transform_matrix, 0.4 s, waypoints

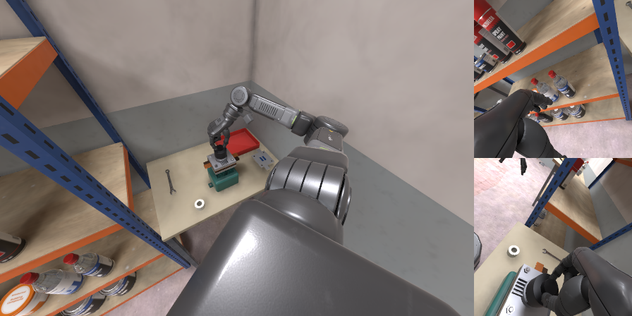R 355 -450 250, 0 0 -100, 60 80 0, 11, tips 15 29 124, 15 64 125, 7 44 63, -10 42 56, -22 42 51. L 329 198 143, 0 0 -100, -100 8 0, 96, tips 15 12 123, 21 -106 124, 4 -106 125, -13 -107 122, -28 -104 102. Base. Head -58 47. Camera 31 -70 714, 36 -57 -74, -85 -53 0
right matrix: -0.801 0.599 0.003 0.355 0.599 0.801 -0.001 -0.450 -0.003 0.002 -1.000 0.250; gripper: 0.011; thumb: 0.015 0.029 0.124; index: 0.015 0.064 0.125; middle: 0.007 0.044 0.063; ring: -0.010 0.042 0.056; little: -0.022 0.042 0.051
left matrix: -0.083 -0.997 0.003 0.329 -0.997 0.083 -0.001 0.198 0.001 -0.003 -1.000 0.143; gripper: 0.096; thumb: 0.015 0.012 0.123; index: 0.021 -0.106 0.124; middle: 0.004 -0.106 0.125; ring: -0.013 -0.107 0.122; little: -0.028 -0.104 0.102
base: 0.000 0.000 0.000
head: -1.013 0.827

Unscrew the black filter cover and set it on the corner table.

right matrix: -0.800 0.600 0.003 0.354 0.600 0.800 -0.001 -0.450 -0.003 0.001 -1.000 0.273; gripper: 0.000; thumb: 0.017 0.051 0.116; index: 0.019 0.042 0.117; middle: 0.007 0.045 0.063; ring: -0.010 0.044 0.055; little: -0.022 0.042 0.050
left matrix: -0.083 -0.997 0.002 0.329 -0.997 0.083 -0.002 0.198 0.001 -0.002 -1.000 0.143
head: -1.012 0.826
